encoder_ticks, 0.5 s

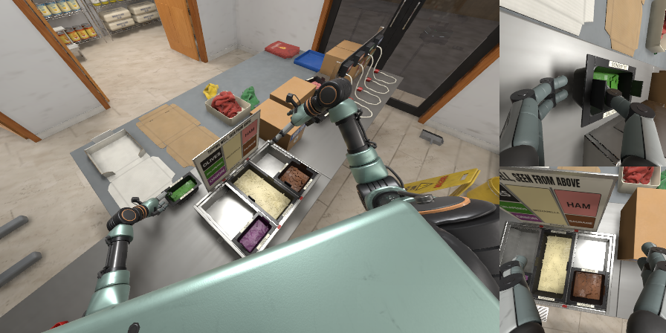R joints 19 37 110 57 -94 69, 550 -298 1220, 41 35 -84, 65 -76 0, 126, tips 0 -89 136, 12 88 137, -12 88 138. L joints 2 15 77 47 -49 108, 549 264 920, 56 -36 -75, 39 -68 62, 46, tips 0 32 146, 12 -30 147, -12 -31 147. Torso joints 940. Base. Camera 121 -23 1689, 53 -17 -83, -31 -95 0
2265,2464,3303,2698,974,2834,126,0,-89,136,12,88,137,-12,88,138,2073,2222,2925,2582,1493,3278,46,0,32,146,12,-30,147,-12,-31,147,940,0,0,2048

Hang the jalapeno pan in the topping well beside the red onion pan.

2266,2463,3302,2697,973,2834,126,0,-90,136,12,88,138,-12,88,138,1996,2354,2943,2759,1524,3217,45,0,31,146,12,-31,147,-12,-31,147,940,0,0,2048
